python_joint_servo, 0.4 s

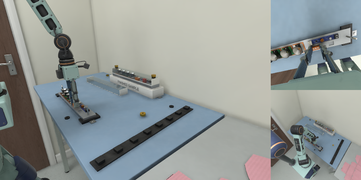R joints -49 29 -33 137 42 23 -19, 336 110 43, 0 0 -100, 0 -100 0, 33. Torso joints 409. Base. Camera 135 -650 355, 56 75 -34, 79 -61 -4
arm.servo_j([-0.862, 0.506, -0.568, 2.391, 0.729, 0.405, -0.336])
arm.gripper.move(0.033)
torso.move(0.409)
base.move(0.000, 0.000, 0.000)

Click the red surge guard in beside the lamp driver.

arm.servo_j([-0.889, 0.486, -0.597, 2.395, 0.702, 0.420, -0.311])
arm.gripper.move(0.044)
